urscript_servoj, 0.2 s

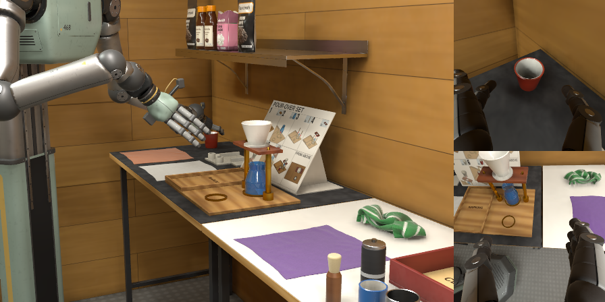R joints 21 36 -24 112 -65 -30 150, 550 -97 1055, 44 55 -71, 79 -62 1, 126, tips 0 -75 145, 23 74 147, 0 74 147, -23 74 147. L joints -10 22 38 64 37 -35 125, 203 856 884, -12 86 -50, 99 13 -1, 114, tips 0 66 145, 23 -101 131, 0 -65 147, -23 -103 129. Torso joints 913. Base. Camera 1241 -1574 1333, -36 91 -20, 93 36 -1
servoj([0.3701, 0.6357, -0.4223, 1.9533, -1.1392, -0.5244, 2.6121]) # right
rq_move(0) # right
set_thumb([0.000, -0.075, 0.145]) # right
set_index([0.023, 0.074, 0.147]) # right
set_middle([0.000, 0.074, 0.147]) # right
set_ring([-0.023, 0.074, 0.147]) # right
servoj([-0.1717, 0.3918, 0.6624, 1.1242, 0.6419, -0.6127, 2.1815]) # left
rq_move(25) # left
set_thumb([0.000, 0.066, 0.145]) # left
set_index([0.023, -0.101, 0.131]) # left
set_middle([0.000, -0.065, 0.147]) # left
set_ring([-0.023, -0.103, 0.129]) # left
set_torso([0.913])
set_base([0.000, 0.000, 0.0000])

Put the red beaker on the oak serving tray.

servoj([0.3715, 0.6357, -0.4225, 1.9534, -1.1406, -0.5244, 2.6136]) # right
servoj([-0.1713, 0.4016, 0.6593, 1.1086, 0.6322, -0.6104, 2.1968]) # left
rq_move(27) # left
set_thumb([0.000, 0.064, 0.145]) # left
set_index([0.023, -0.103, 0.128]) # left
set_middle([0.000, -0.064, 0.147]) # left
set_ring([-0.023, -0.102, 0.129]) # left
set_base([0.000, 0.000, 0.0001])
